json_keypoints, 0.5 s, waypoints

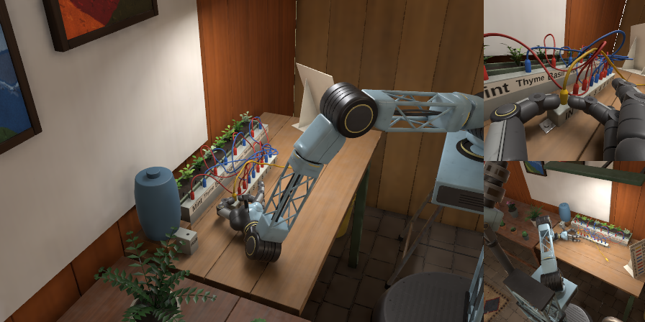R 776 294 851, 69 -72 -4, -72 -69 0, 11, tips 0 -19 157, 30 95 176, 0 15 158, -30 94 176. Base. Camera 168 1403 1750, 40 -76 -51, -90 -44 -3
{"arm": {"points": [693.3, 380.9, 855.6, 787.6, 305.1, 851.3, 765.1, 283.5, 851.4], "thumb": [0.0, -19.0, 156.6], "index": [30.3, 94.6, 176.1], "middle": [0.0, 15.5, 158.3], "ring": [-30.3, 94.1, 176.5]}, "base": [0.0, 0.0, 0.000]}

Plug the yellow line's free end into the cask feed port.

{"arm": {"points": [619.1, 372.0, 908.4, 725.4, 325.7, 871.0, 703.7, 290.0, 877.2], "thumb": [0.0, -23.9, 157.0], "index": [30.3, 122.6, 158.3], "middle": [0.0, 21.5, 159.3], "ring": [-30.3, 122.0, 159.3]}}
